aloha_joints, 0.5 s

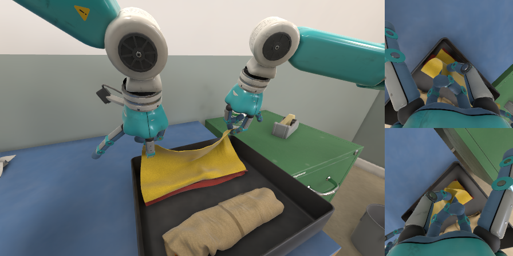R joints 36 59 -37 123 54 -91 -121, 440 -294 116, 34 0 -94, -94 4 -34, 0, tips 0 -3 119, 98 0 106, 0 9 124, 17 0 79. L joints 109 6 -109 81 -90 55 97, 453 -70 106, 34 0 -94, 94 -3 34, 0, tips 0 4 120, 98 0 107, 0 -9 123, 17 0 79. Torso joints 467. Base. Head -26 26. Camera 159 -40 292, 81 -39 -44, -43 -90 0
[1.907, 0.113, -1.908, 1.421, -1.577, 0.961, 1.697, 0.00, 0.000, 0.004, 0.120, 0.098, 0.000, 0.107, 0.000, -0.009, 0.123, 0.017, 0.000, 0.079, 0.629, 1.036, -0.643, 2.145, 0.938, -1.584, -2.110, 0.00, 0.000, -0.003, 0.119, 0.098, 0.000, 0.106, 0.000, 0.009, 0.124, 0.017, 0.000, 0.079, 0.467, 0.000, 0.000, 0.000, -0.449, 0.450]

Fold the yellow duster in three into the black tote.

[1.847, 0.085, -1.930, 1.323, -1.584, 0.942, 1.634, 0.00, 0.000, 0.000, 0.118, 0.098, 0.000, 0.107, 0.000, -0.003, 0.120, 0.017, 0.000, 0.079, 0.632, 0.995, -0.684, 2.043, 0.894, -1.523, -2.158, 0.00, 0.000, 0.001, 0.117, 0.097, 0.000, 0.106, 0.000, 0.003, 0.120, 0.017, 0.000, 0.079, 0.467, 0.000, 0.000, 0.000, -0.448, 0.449]
